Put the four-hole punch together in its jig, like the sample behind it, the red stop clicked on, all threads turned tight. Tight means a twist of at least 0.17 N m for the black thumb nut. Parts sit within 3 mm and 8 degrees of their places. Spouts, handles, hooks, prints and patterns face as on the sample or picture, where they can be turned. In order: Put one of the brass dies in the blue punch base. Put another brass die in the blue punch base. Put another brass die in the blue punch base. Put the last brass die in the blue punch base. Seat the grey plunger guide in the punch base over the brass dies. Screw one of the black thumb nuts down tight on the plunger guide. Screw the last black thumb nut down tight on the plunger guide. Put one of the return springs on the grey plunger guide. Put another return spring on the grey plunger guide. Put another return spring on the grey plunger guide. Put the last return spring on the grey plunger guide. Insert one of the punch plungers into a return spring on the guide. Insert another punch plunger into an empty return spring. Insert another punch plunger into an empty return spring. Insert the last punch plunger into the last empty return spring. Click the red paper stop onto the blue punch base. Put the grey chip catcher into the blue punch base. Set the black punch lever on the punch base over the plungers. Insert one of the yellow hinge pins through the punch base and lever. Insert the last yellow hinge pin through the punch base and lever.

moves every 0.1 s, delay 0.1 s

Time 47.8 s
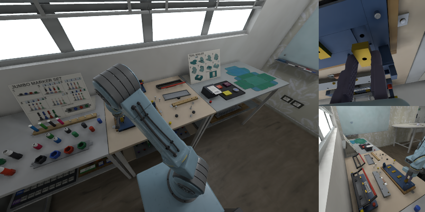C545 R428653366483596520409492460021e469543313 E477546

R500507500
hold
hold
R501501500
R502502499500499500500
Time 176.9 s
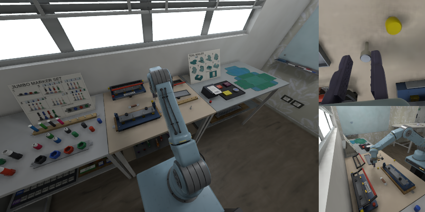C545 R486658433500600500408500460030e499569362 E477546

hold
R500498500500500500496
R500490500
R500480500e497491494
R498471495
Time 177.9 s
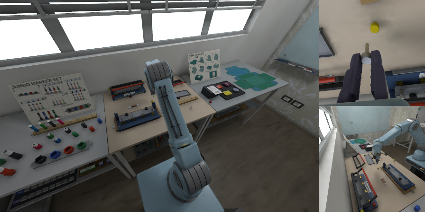C545 R481642422500600500408500460014e497554351 E477546

R477492447
R477492447
R478492450
R480495455
R484502464
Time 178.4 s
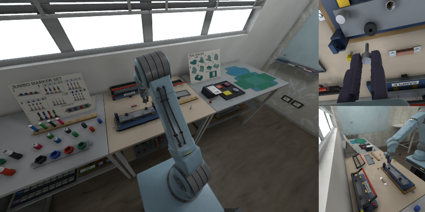C545 R469637394500600501408500460014e492539331 E477546

R489509474
R494512487
R498511496
R500507499
hold
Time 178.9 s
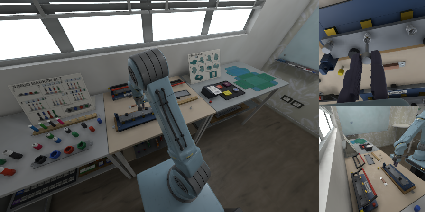C545 R464640382500600500408500460014e490536325 E477546

hold
R500500501
hold
hold
R500501500500500501500
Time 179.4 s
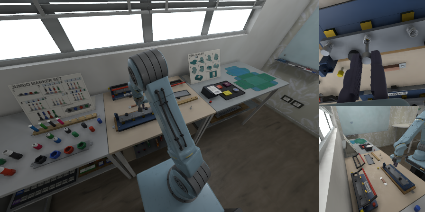C545 R464641382500600500408500460014e490537326 E477546

R501503500499500502500
R501505501499500502500
R500507501
R500508499
R500508499
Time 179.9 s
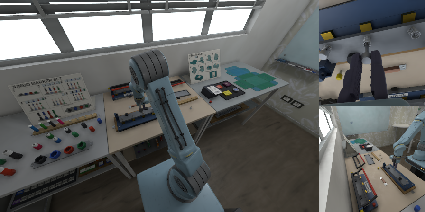C545 R464644382498600499408498460014e490538327 E477546

R500508500
R500508500
R500508500
R500508500
R500507500
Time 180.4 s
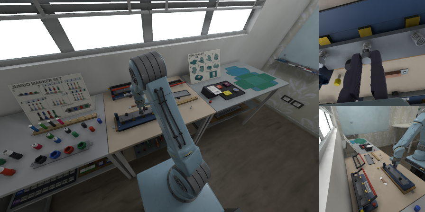C545 R464648382498600499408498460014e489539329 E477546

R500505500
R500503500
hold
hold
R500500500500500500510
R500500500500500500508
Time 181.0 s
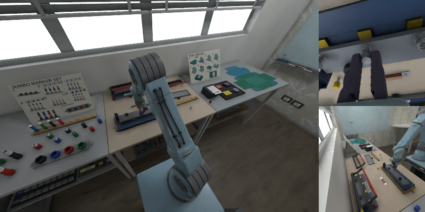C545 R464650382498600499408498460014e489540331 E477546

hold
hold
R500495500
R500487500
R510483503500500500507
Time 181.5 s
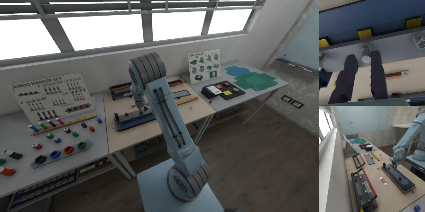C545 R464649382498600499408498460022e489540330 E477546

R530487509
R547494515
R555499518
R557502519500500499500
R558503519
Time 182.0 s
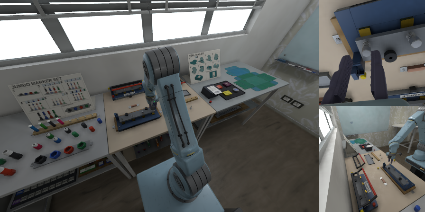C545 R485644389498600499408498460029e499536332 E477546

R558503518500500499500
R558503518501500499500
R556503518501500499500
R554502518
R545506515500500499500
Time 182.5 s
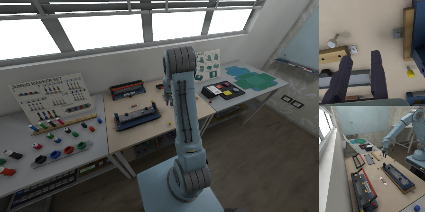C545 R517646399499600500408499460029e514538339 E477546

R533513510e511511514
R520516506
R508515503
R502510501
hold
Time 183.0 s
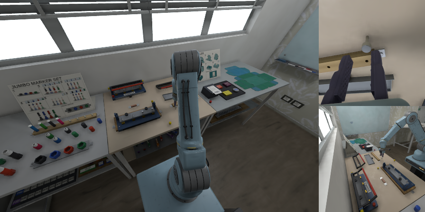C545 R530652403500600500408500460029e521543346 E477546

hold
hold
hold
R500506501
R500512501
R500513501
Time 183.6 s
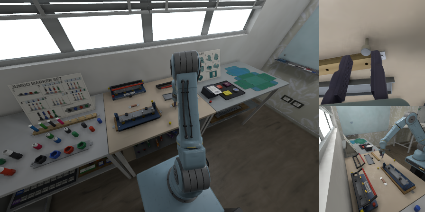C545 R530655403500600500408500460029e521544348 E477546

R501510500500500500483
R501506500
hold
hold
R500500500500500500496
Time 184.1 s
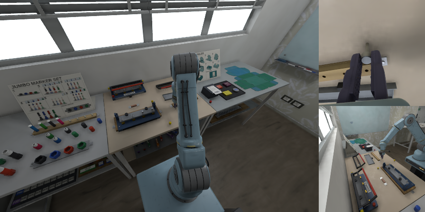C545 R530658403500600500408500460015e522546350 E477546

hold
R500498500
R500489500
R499478499
R494468498
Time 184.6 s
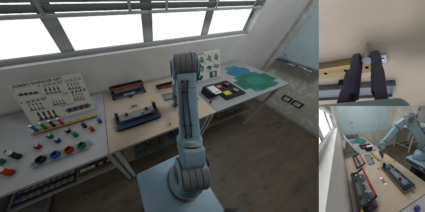C545 R530655403500600500408500460014e522545349 E477546

R486464496
R471470490
R456479485
R446487481
R442493480500500500500
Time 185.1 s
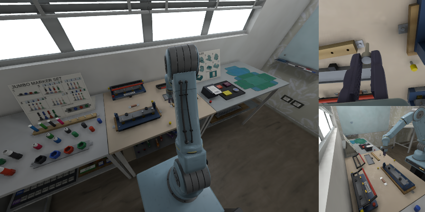C545 R515640398500600500408500460014e516536337 E477546

R441495480
R441495480
R441494480
R441495480
R441495480
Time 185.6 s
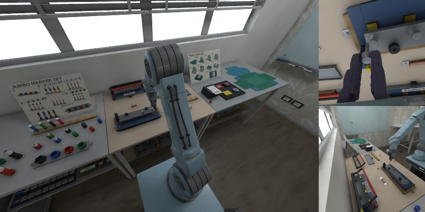C545 R482636386500600500408501460014e501533327 E477546

R441495480
R444495480
R449497482
R459506486
R471514491
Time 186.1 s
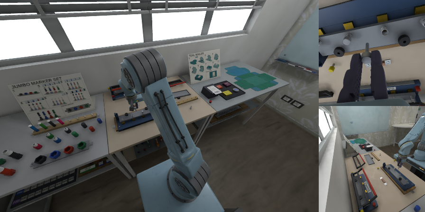C545 R452634376501600500408501460014e488535321 E477546

R486516496
R497513499
R500508500
hold
hold
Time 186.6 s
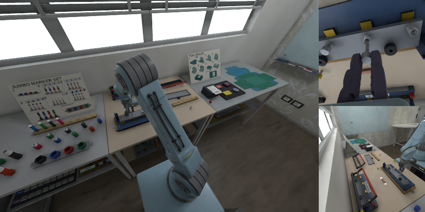C545 R446641374500600500408500460014e482539322 E477546

hold
R501501500499500501500
R501503500
R500506500499500501500
R500507500
R500508500
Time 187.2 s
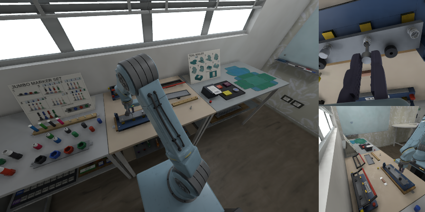C545 R446643374499600499408498460014e483539323 E477546

R500508500
R500508500
R500507500
R500507500
R500508500
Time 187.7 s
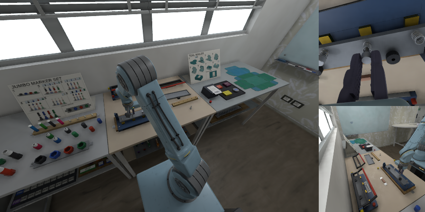C545 R446647374499600499408498460014e481541325 E477546

R500507500
R500504500
R500502500
hold
hold
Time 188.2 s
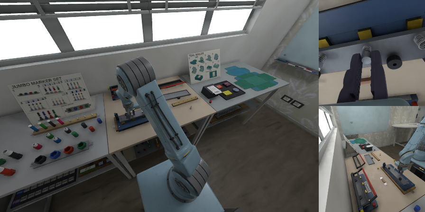C545 R446650374499600499408498460014e480542326 E477546

R500500500500500500510
R500500500500500500508
hold
hold
R500499500
R500491500
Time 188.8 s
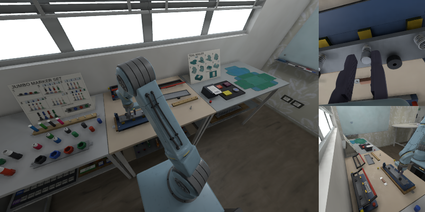C545 R446650374499600499408498460022e480542326 E477546

R502483500500500500507
R518482504
R536487509e519488498
R550493514
R555499514
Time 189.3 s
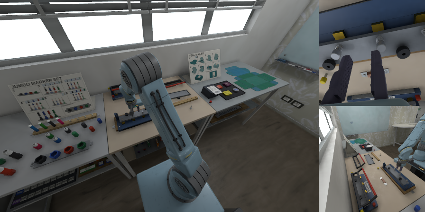C545 R455643376499600499408498460029e486538324 E477546

R560501515
R559501515500500499500
R558501515
R559502515
R560502515
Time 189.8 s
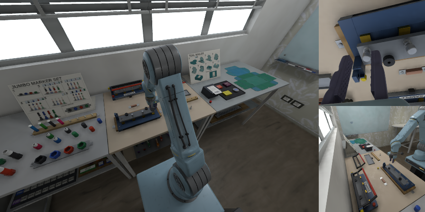C545 R486643384499600499408499460029e501534329 E477546

R559502515
R559501515
R558501515501500499500
R558501515
R560502515
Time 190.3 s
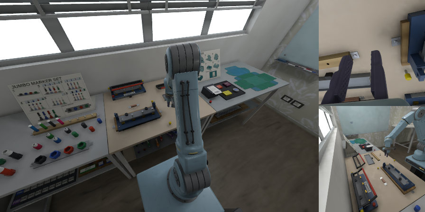C545 R519644393500600499408499460029e517535336 E477546

R559502515
R559501515
R558501515
R558501515
R556502514
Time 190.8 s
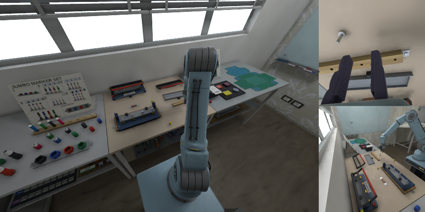C545 R555645402500600500408500460029e538541344 E477546

R549504512
R536511509
R524517506
R511517503
R503513501
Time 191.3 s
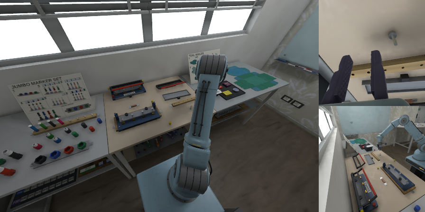C545 R575649407500600500408500460029e548548349 E477546

R500507500
R500503500
hold
hold
R499499499498492496500e490500503
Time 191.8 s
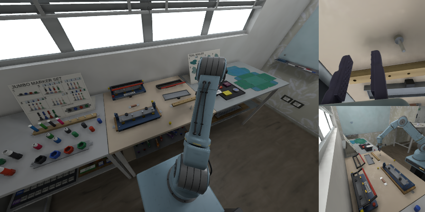C545 R576653408500600500408500460029e549550351 E477546

R498499497495482492500
R496499496492475489500
R498498495490471487500
R496497496489469486500
R496497496489468486500
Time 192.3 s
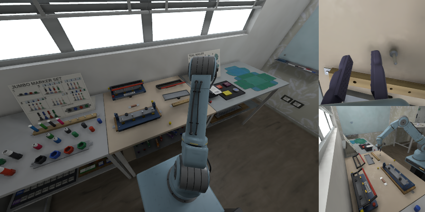C545 R575652406520598491433507426029e541550353 E477546

R497498496489468486500
R498497497490468486500
R496497498493468485500
R496497499497469484500
R497497500501471484500
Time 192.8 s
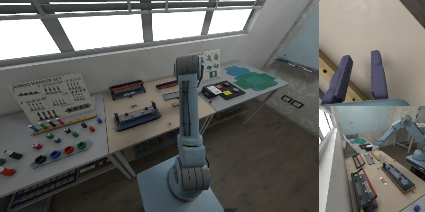C545 R573651404551586498490503401029e526549353 E477546

R497497501504473486500
R496497501505477489500
R496498500504484492500
R497499500503488494500
R499500500502489494500
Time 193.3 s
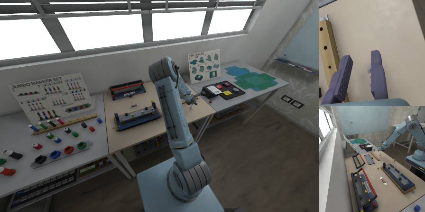C545 R571650404563573527532507406029e502552351 E477546

R498499500502489494500
R497498501502489494500
R496497502503486493500e450561503
R496497502504482492500e457564502
R495496502505481490500
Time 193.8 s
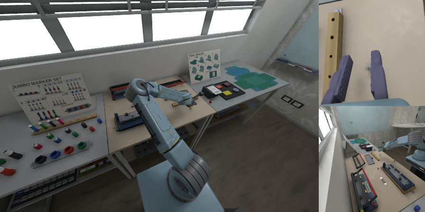C545 R570649404562564546555506417029e472578353 E477546

R495499502505481490500
R495503502504479490500
R496507501503483491500
R498510500502491495500
R499510500
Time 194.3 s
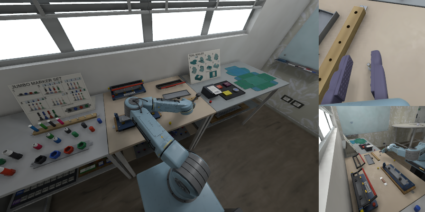C545 R567650405553549569580500439029e462607355 E477546

hold
hold
hold
R500506500
R500511501
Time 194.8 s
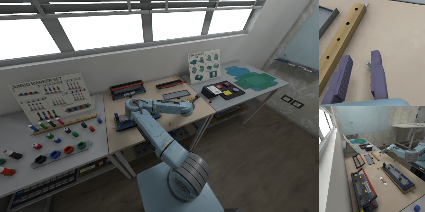C545 R567653405552549570580500440029e462611355 E477546

R500513501
R500512500
R500511500
R500512500
R499512500
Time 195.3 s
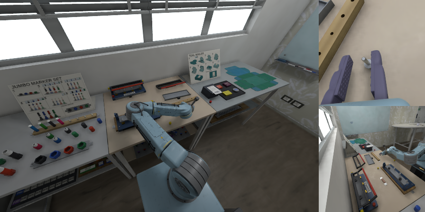C545 R567659405552549570580500440029e462616355 E477546

R499511500
R500510500
R500508501500500500483
R500504501
R500502500
